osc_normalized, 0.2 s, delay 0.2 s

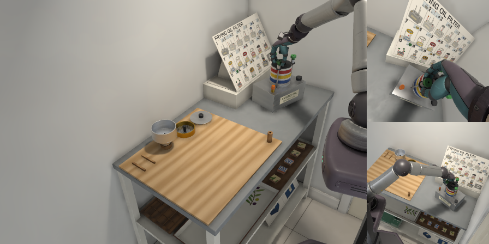R 407 -532 1108, -2 1 -100, 80 -59 -2, 30, tips 16 24 125, 23 70 125, 6 69 125, -10 40 66, -22 39 59. Base. Camera 198 854 1769, 39 -71 -59, -90 -42 -8

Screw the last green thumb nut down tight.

[0.000, -0.005, 0.002, -0.002, -0.003, 0.614, 0.52, -0.007, 0.036, 0.000, 0.000, -0.031, 0.003, 0.000, -0.025, 0.006, 0.000, 0.000, 0.000, 0.000, 0.000, 0.000, 0.000, 0.000, 0.000]
